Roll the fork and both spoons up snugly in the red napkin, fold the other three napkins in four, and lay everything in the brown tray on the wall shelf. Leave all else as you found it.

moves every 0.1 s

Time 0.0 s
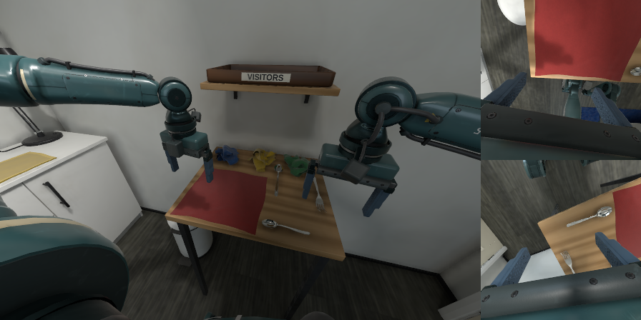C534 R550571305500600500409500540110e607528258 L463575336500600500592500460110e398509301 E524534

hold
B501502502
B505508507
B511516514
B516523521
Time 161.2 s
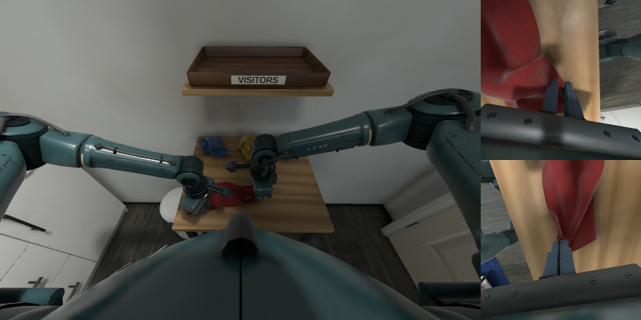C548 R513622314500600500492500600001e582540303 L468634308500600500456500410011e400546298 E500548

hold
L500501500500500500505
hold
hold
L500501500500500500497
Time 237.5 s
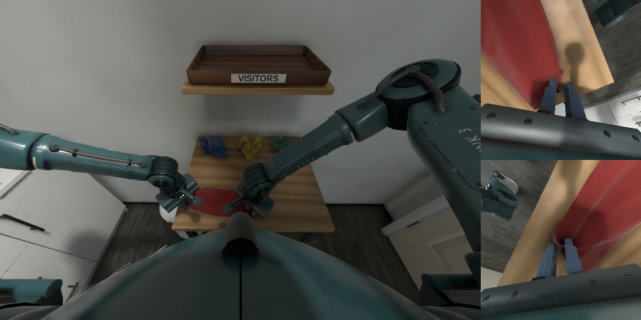C548 R509632306500599510430493571015e567531307 L452632311500599510428507431015e389539290 E500548

hold
R500493500500502500500 L500493500500498500500
R500487501499504500503 L500486500499496500503
R501484501499506500500 L500483500499495499500
R501485502499507501510 L500485501498493499509
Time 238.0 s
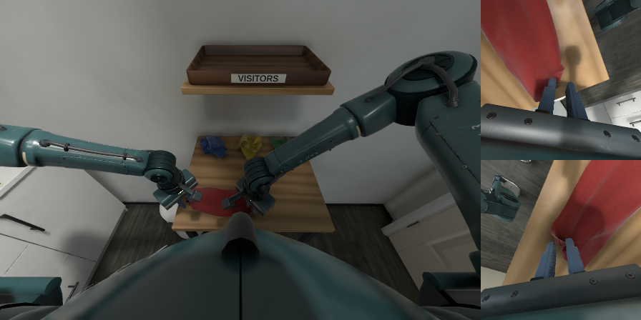C548 R509627306500600509435493575022e569529306 L452626311500600509433507427022e388537289 E500548

R501489504499509501500 L499489503498491499500
R502492506498511501508 L499492505499490500508
R503494508498513500500 L499494506498488500500
R503495511498514501508 L499495507498486499508
R503496513498515501500 L499496509498484499500e502496502
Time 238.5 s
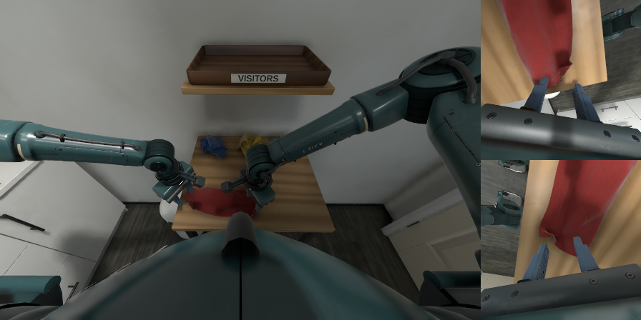C548 R510623310500600506453495588042e572527306 L452623314500600506450505413042e387535288 E500548

R503497513498516501508 L499497509498484499508
R502498512498516501500 L500498510498485499500
R502500512498515501504 L499500509498485499504
R502501512499515500500 L499500509498485500500
R503502510498515500505 L499501509498484500505
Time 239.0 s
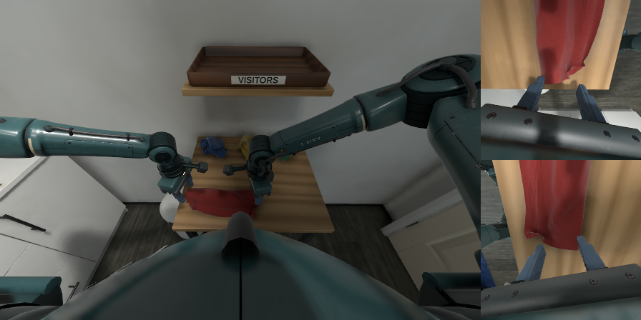C548 R512623317501600503480497598058e574529305 L452623319500600502477502403059e389536290 E500548

R502503510498515500500 L499503509498484500500
R502504510498515500505 L500504508498485500505
R501504508499512500500 L500504507499488500500
R501503505499508500500 L500503505499492500500
R501501502500504500500
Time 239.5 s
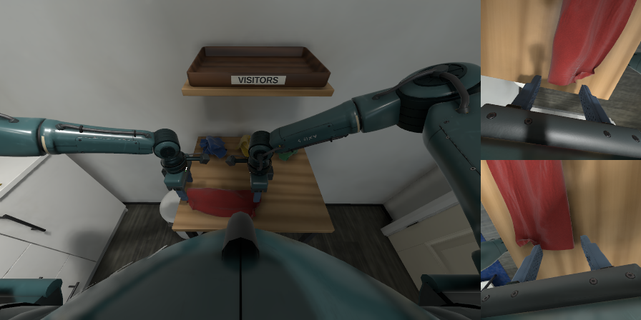C548 R512625320500600499501500600064e574532306 L452625323500600500498500400064e390538291 E500548

L500501501500499500500
L500500500
hold
R500501500 L500501500
R500506500 L500506500
R500512499500500500504 L500512499
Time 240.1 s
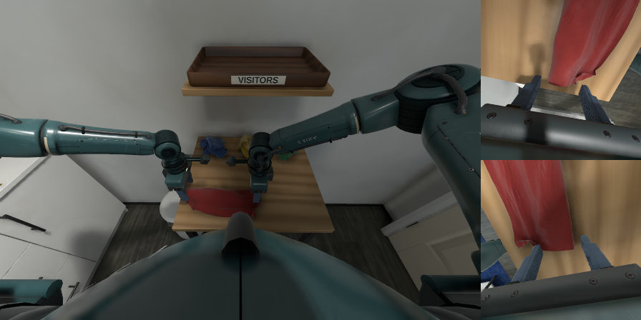C548 R512626320501600500501500600064e574532306 L452626323500600500499500400064e391539291 E500548

R500515498 L500515499
R500515498 L500515500
R500513499 L500513501
R500510500 L500511500e504503503
R499508499e496503501 L500509500
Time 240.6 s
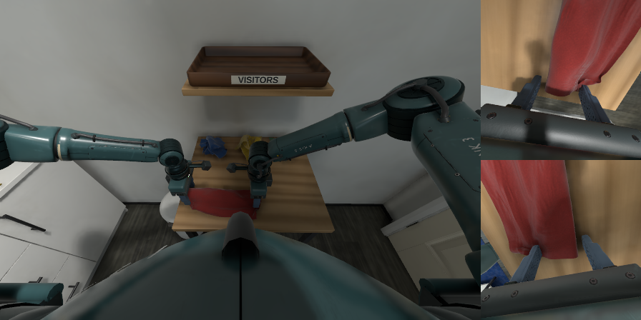C548 R513633320501600500501500600068e573536306 L452633322500600500498500400064e392542293 E500548

R499506500e496502501 L500506500
R500503500e500500500 L500503500
Re500501500
hold
R500501500500500500492 L500501500500500500494
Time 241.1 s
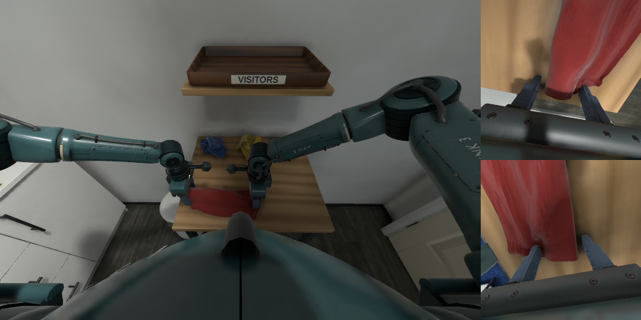C548 R512634320500600500501500600068e572537306 L452634323500600500498500400064e393542293 E500548

hold
hold
R501501501
R501501501500500500492 L500501500500500500493
hold
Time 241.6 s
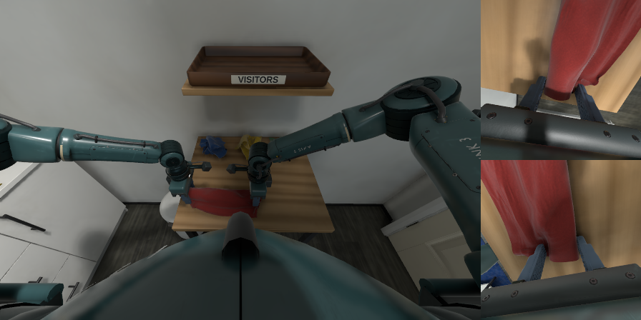C548 R512634320500600499501501600052e572537306 L452634323500600500498500400052e393542293 E500548

R500501501
R500501501501500500492 L500501501500500500493
hold
hold
hold
R500501501500501500493 L500501500500500500492
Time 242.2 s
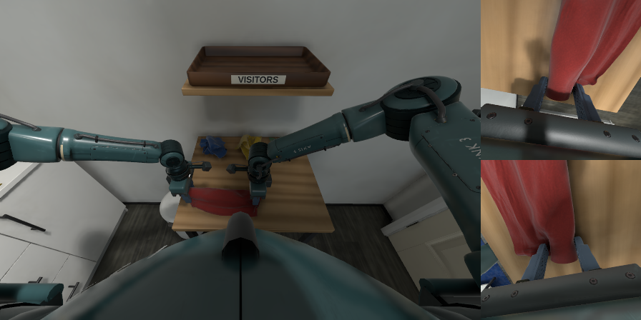C548 R512634320500600500501500600044e572537306 L452634323500600499498499400045e393542293 E500548

R500501502
hold
hold
R500501500500500500492 L500501500501500500493
R500501501
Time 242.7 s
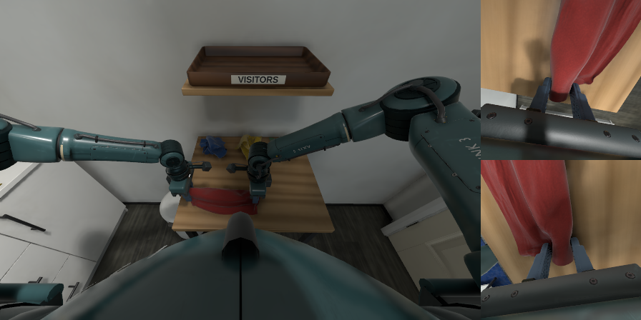C548 R512634320500600499502501600030e572537306 L452634323500600500498500400030e393542293 E500548

hold
L500501501
R500501500501500500492 L500501501500500500493
hold
R500501501
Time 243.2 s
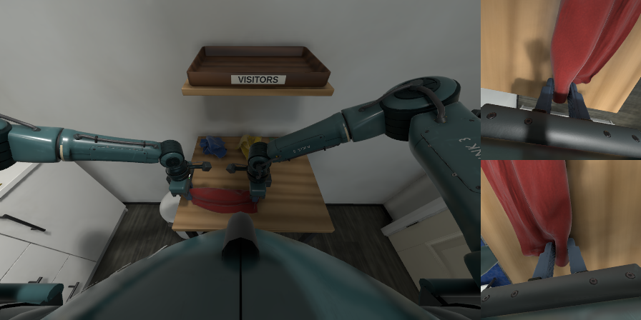C548 R512634320500600500502500600022e572537307 L452634323500600500498500400023e393542293 E500548

hold
L500501500
hold
hold
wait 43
R500501501500500500493 L500501500500500500492
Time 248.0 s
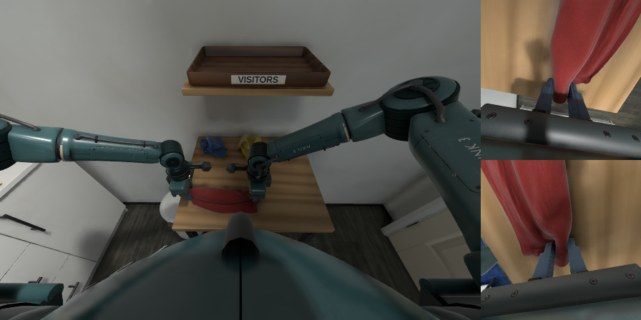C548 R512634320500600500502500600020e572537306 L452634323500600500498500400023e393542293 E500548

hold
hold
hold
hold
hold
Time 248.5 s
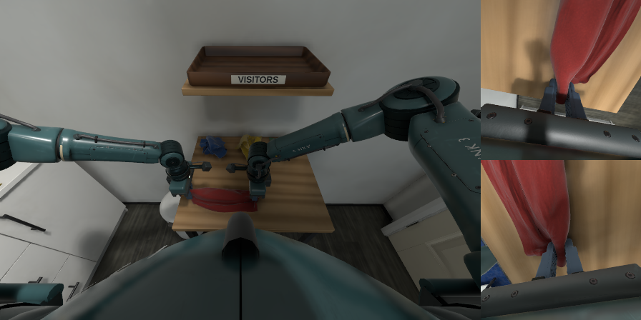C548 R512634320500600500501500600015e572537307 L452634323500600500498500400015e393542293 E500548

R500501500500500500494 L500501501500500500494
hold
L501501500500500500497
R500501501500500500497
L500501500500500500503
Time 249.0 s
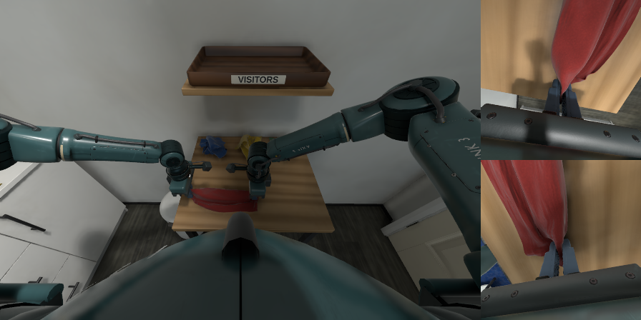C548 R512634321500600500501500600008e572537307 L452634323500600500498500400006e393542293 E500548

hold
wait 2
R500501500500500500497 L500501500500500500497
L501501501500499500500
R499501500500500500497 L501501501500499500497
L500501500500500500497
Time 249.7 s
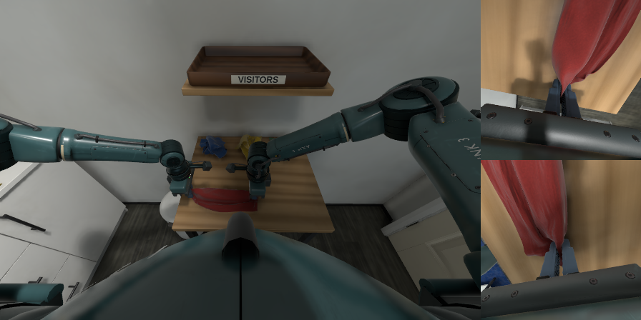C548 R512634321500600500501500600007e572537307 L452634323500600500499500400005e393542293 E500548

R500501500 L500501500
hold
hold
hold
R500498500 L500498499
R499495500 L501494498
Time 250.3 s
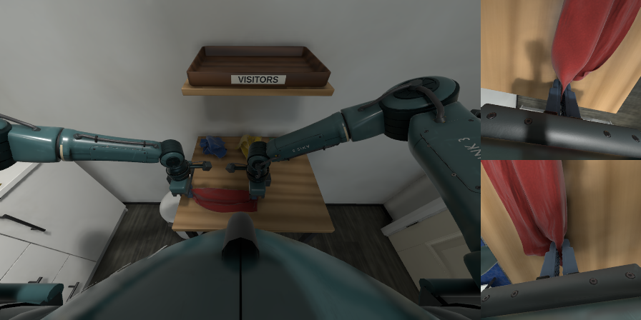C548 R512633320500600500501500600007e572537306 L452633322500600500499500400004e393542293 E500548

R498492500 L502492498
R499493500 L502493498
R500496500 L501496499
L500498500
hold
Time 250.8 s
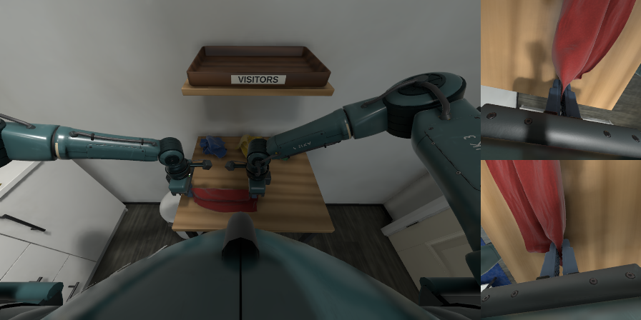C548 R511631320500600500501500600007e572535306 L453631322500600500499500400004e392541293 E500548

hold
hold
R500498500 L500498500
R500493500e500492500 L500493500e501492501
R500484500e500484500 L500484500e501484501
R500477500e501479500 L500477500e500479500
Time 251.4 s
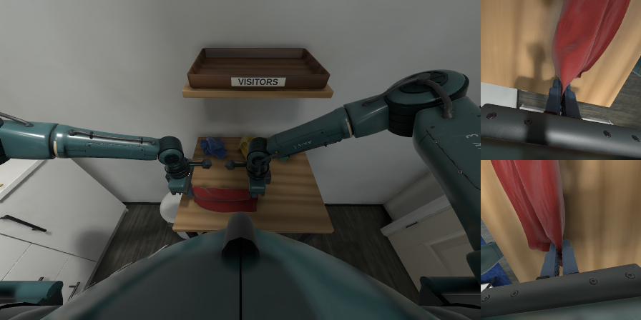C548 R511630320500600500501500600007e572534306 L453630322500600500499500400004e392540293 E500548

R500474500e501476500 L500474500e499477499
R500476500e500477500 L500476500e500477500
R500480500e500479500 L500480500e501479501
R500486500e498484501 L500486500e502483501
hold
